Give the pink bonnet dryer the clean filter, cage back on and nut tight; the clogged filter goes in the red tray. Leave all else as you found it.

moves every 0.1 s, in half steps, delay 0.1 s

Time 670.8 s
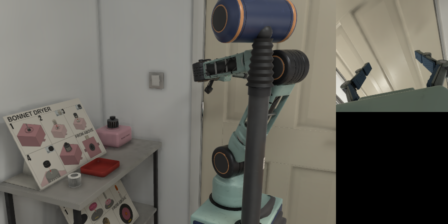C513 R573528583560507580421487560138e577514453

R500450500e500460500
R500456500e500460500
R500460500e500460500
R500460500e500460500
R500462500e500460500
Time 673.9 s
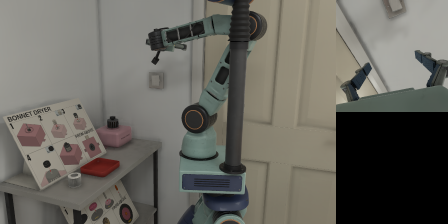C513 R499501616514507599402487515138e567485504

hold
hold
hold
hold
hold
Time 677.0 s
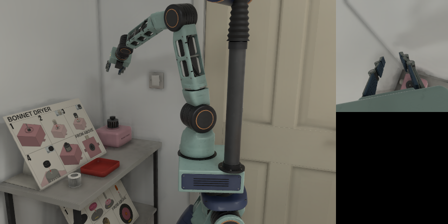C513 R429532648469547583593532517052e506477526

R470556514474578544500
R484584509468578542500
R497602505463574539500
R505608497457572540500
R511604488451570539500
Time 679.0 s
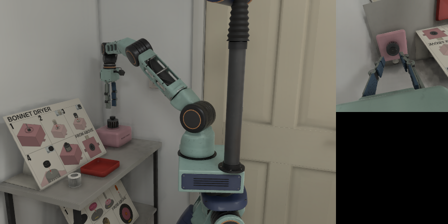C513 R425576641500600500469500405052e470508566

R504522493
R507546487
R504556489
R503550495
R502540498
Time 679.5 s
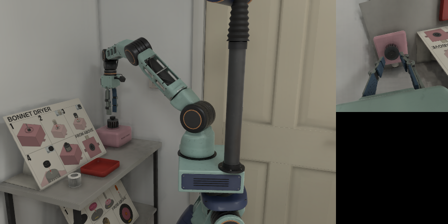C513 R426585639500600500469500405052e470507563

R500528500
R500516500
hold
hold
R500498502500500500468
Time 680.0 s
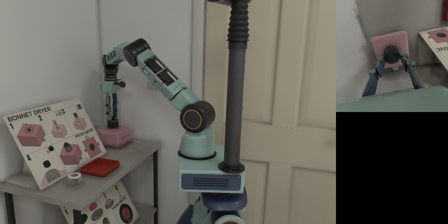C513 R426591639500600500469500405052e469508563

hold
R500500500
hold
hold
hold
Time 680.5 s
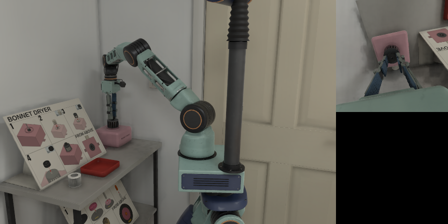C513 R426590639500600500469500405029e469508563

R500500498500492500500
R500500500500456500500
R500500500500418500500
R500500500500398500500
R500500500500396500500
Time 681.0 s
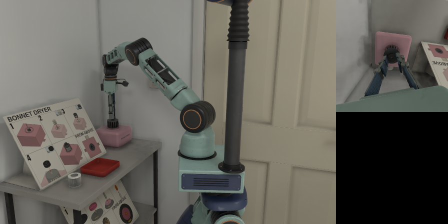C513 R426590639500600500510500400029e470507564

R500500500500396500500
R500500502500396500500
R500500502500398500500
R500500502500396500500
R500500502500394500500
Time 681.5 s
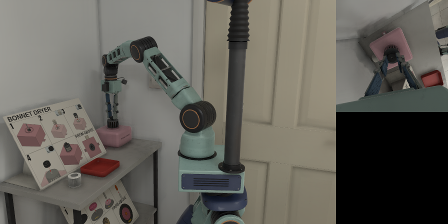C513 R426590639500600500588500452029e475505567

R497500503500396500500
R497500503500396498500
R497500503502394500500
R497500503502396500500
R495500503500396500500
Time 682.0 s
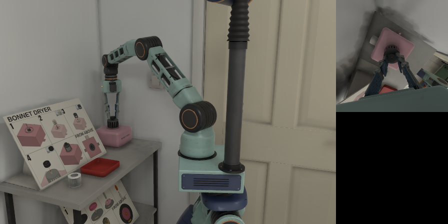C513 R427590639500600500588500547029e479503571

R495500503500396500500
R495500503502396500500
R495500503502396500500
R494500501502396500500
R494500501502396500500
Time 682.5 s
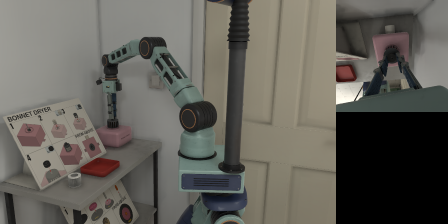C513 R427590639501600500511500599029e483503575

R494500501502396500500
R494498501500396502500
R494498499500396502500
R494498499500396502500
R494498499500394500500
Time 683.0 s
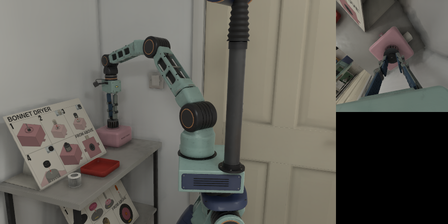C513 R427590639501600500424500565029e487503578

R494496499500394500500
R496496499500396500500
R497496497498396500500
R497496497498404500500
R497496497500440500500
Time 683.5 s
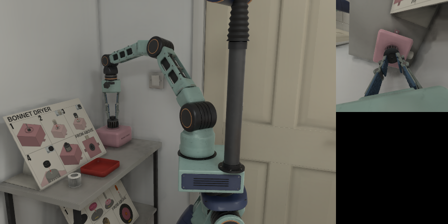C513 R427590639500600500404500474029e491504582

R498496498500478500500
hold
hold
hold
R498496498500508500510
R498496498500546500500
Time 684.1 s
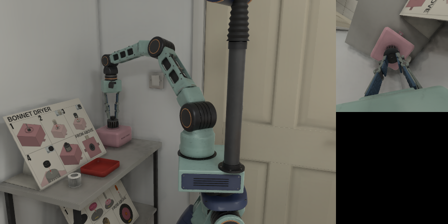C513 R426590639500600500410500456029e492505583

R498498500500588500500
R500502500500606500500
R502502500500610500500
R502500500500610502500
R500500500500610502500
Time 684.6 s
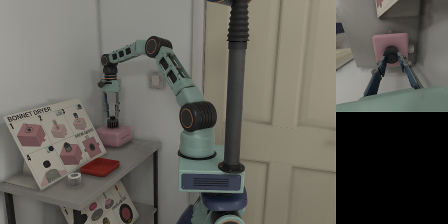C513 R426590639500600500404500529039e489503580

R500500500498610500500
R500500500498610500500e488502491
R500500500500610500500
R502500500500608500500
R498500498500608500500
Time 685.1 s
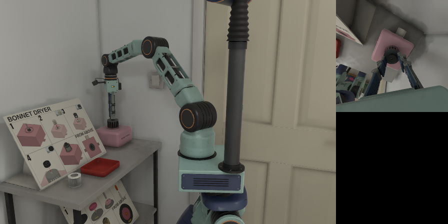C513 R426590639500600500476500597039e486503576

R500502500500610500500
R500500500500608500500
R500500500500610500500
R500500500500610500500
R500502500500610502500
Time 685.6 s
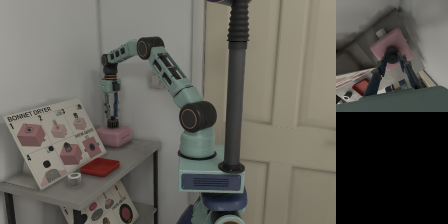C513 R426590639500600500570500571039e481503572

R500500500500608502500
R502500500500608500500
R500500500500610500500
R500502500500610500500
R500502500500610500500
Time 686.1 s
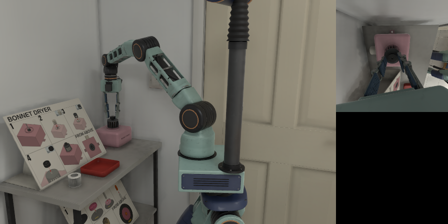C513 R426590639500600500597500476039e477504569

R500500500500608500500
R500500500500608500500
R500500500500610500500
R498502500500610500500
R498500500502608502500
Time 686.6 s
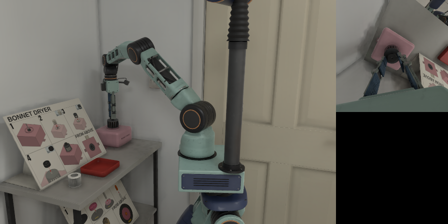C513 R426590639500600500529499404039e472506565

R500500500502610500500
R502500498500602500500
R500502500500562500500
R500500500500514500480
R500500500500458500500
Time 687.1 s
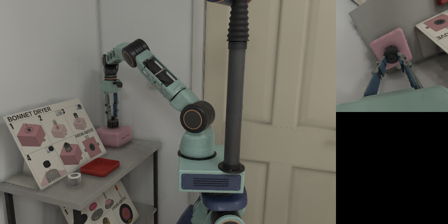C513 R426590639500600500445500417039e468508562

R500500500500412500500
R498500500500392500500
R498500500500390500500
R500500500500390500500
R500500500500392500500
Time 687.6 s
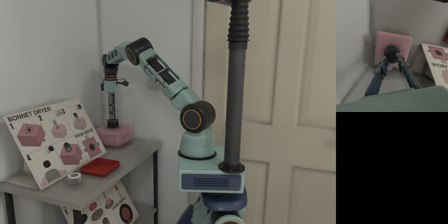C513 R426590639500600500515500401029e471506565

R500500502500392500500
R498500502500390498500
R498500502500390498500
R498500502500390500500
R498500502498390500500
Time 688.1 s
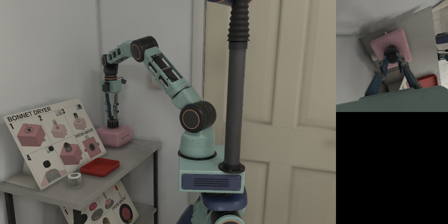C513 R427590639500600501592500461029e476504568

R498500502500392498500
R497500503500392498500
R497500503500390498500
R495498503500390500500
R496498501502390500500
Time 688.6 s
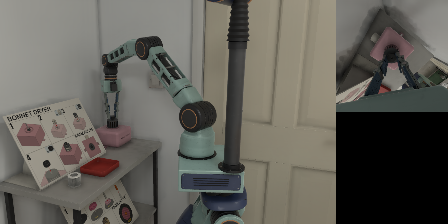C513 R427590639500600500581500559029e480503572

R496498501502390500500
R496498501502390500500
R496498501502392500500
R496498501500390500500
R496498501500390500500
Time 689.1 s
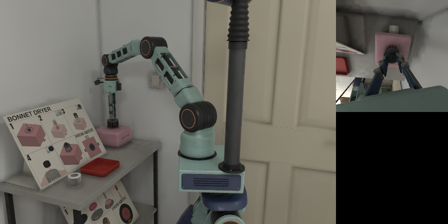C513 R427590639500600500492500600029e485503576

R496498501500392500500
R496498499500390502500
R496496499500390502500
R496496499500390500500
R496496499500388500500
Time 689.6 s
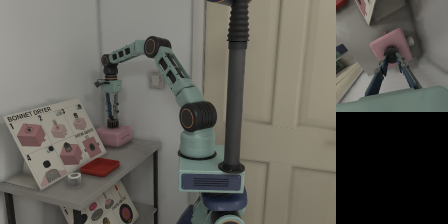C513 R427590639500600500411500545029e489503579

R496496499500390500500
R496494499500398500500
R496494499500436500500
R498494500500476500500
hold
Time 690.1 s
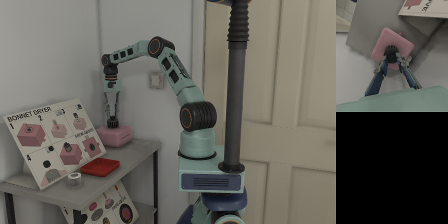C513 R427590639500600500409500458029e492505583

hold
hold
R498494500500510500511
R498494500500548500500
R498496498500588500500
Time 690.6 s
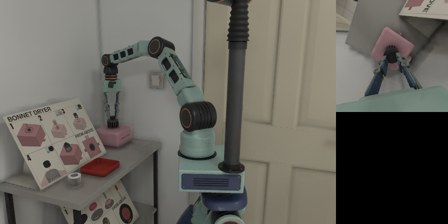C513 R426590639500600500407500462033e492505583

R500502498500606500500
R500502500500610500500
R500502500500610500500
R500500500500610500500
R502500500500608500500
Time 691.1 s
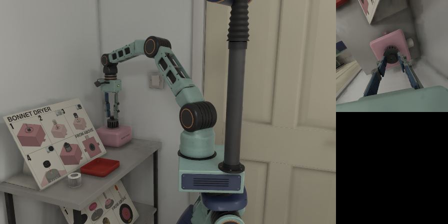C513 R426590639500600500418500557040e488503579

R500500500500610500500
R500500500500610500500
R500500500500608502500
R500500500500608502500
R500500500500610500500e490502492
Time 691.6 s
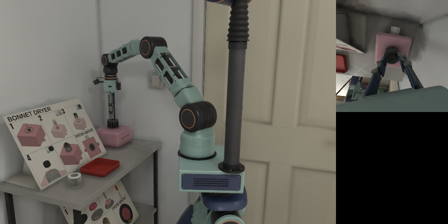C513 R426590639500600500506500600040e484503575

R500502500500610500500
R502502500500610500500
R500500498500610502500
R498500500500610502500
R500500500500608500500
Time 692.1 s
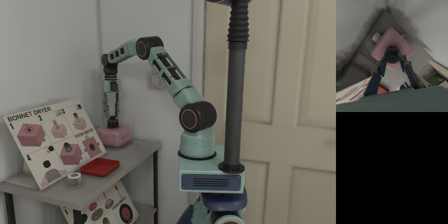C513 R426590639500600500589500546040e481503572

R500500500498610500500
R500500500500610500500
R500502500500610500500
R500502500500608502500
R500500500500610502500
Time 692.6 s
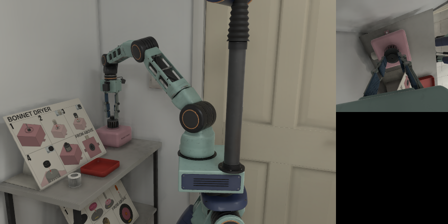C513 R426590639500600500586500448040e476505568

R500500500500610500500
R500500500500608500500
R500502500500610500500
R502502500500608500500
R500500500500608500500
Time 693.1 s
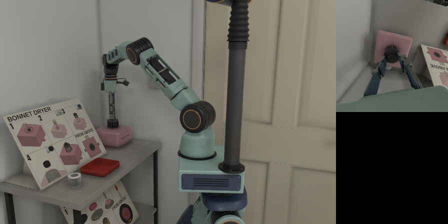C513 R426590639500600500499500400040e471506565

R500500500500602500500
R500500500500564500500
R500500500500516500479
R500500500500458500500
R500500500500412500500
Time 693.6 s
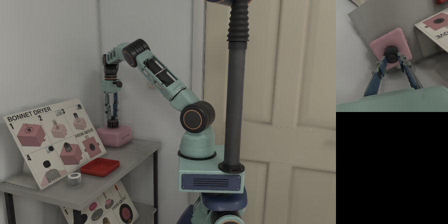C513 R426590639500600500449500414033e468508563

R498500500500394500500
R500500500500390500500
R500500500500390500500
R500500500500390500500
R500500500500390500500
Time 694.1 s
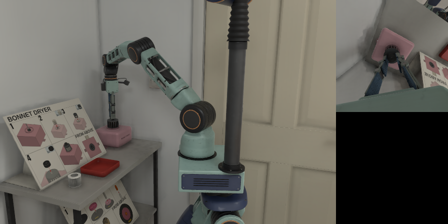C513 R426590639500600500544500410028e472506566

R500500502500392500500
R498500502500390500500
R498498502500390498500
R498498502500390498500
R498498502500392500500
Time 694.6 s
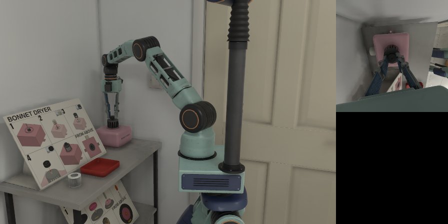C513 R427590639500600500600500491028e477504569

R498498502500390500500
R498498502500390500500
R496498501500390500500
R496498501500390500500
R496498501500390500500
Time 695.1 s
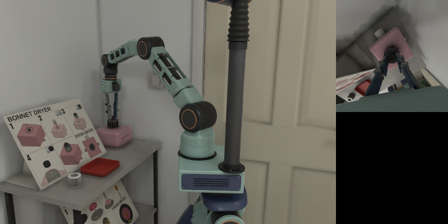C513 R427590639501600500559500581027e481503573

R498498502500392500500
R498498502500392500500
R498498502500390500500
R498498502500390500500
R498498502500390500500
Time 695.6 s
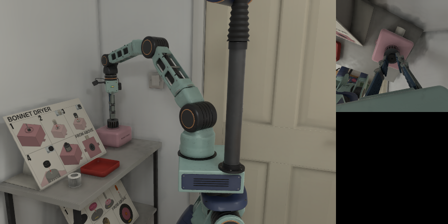C513 R427590639500600500461500592027e486503576

R498498502500390500500
R498496502500390500500
R498496502500392500500
R498496502500390500500
R498494502500392500500
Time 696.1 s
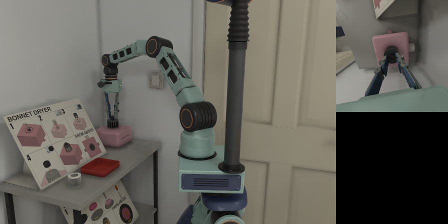C513 R427590639500600500401500514027e490504580

R496494501500398500500
R496494501502436500500
R496494501502478500500
hold
hold
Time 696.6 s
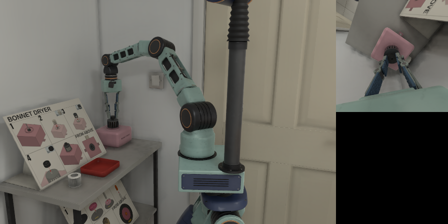C513 R427590639500600499410500457027e493505583

hold
R498494502502508500512
R498494502502546500500
R498496500500588500500
R498502498500608500500
R500502500500610500500
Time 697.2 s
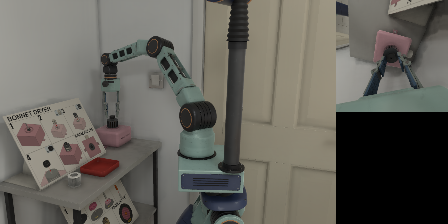C513 R426589639500600500400500498039e491504582

R500500500500610500500
R500500500500610500500
R500500500500610500500
R500500500500610500500
R500500500500610500500
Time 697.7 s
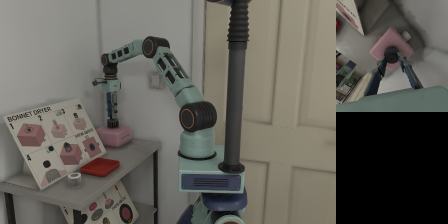C513 R426589639500600500447500585039e487503578

R500500500500610500500
R500500500500610502500
R500500500500608502500
R500500500500610500500
R500502500500608500500
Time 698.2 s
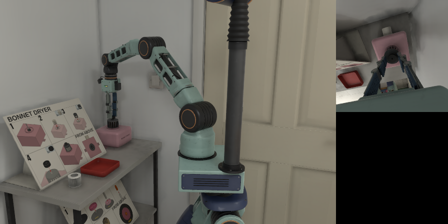C513 R426589639500600500546500589039e483503574

R500502500500608500500
R502500500500610500500
R500500500500610500500
R500500500500610500500
R500500500500610502500
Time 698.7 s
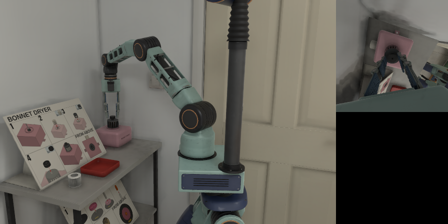C513 R426589639500600500600500507039e478504570

R500502500500610502500
R500502500500610500500
R500500500500608500500
R500500498500610500500
R500500498500610500500
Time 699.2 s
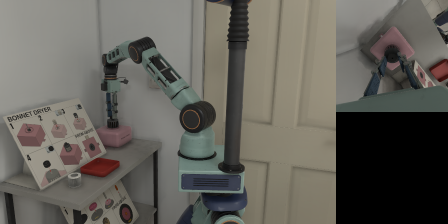C513 R426590639500600500557500418039e473505566

R500502500500608500500
R500500500500608500500
R500500500500610500500
R500500500500602500500
R500502500500564500500
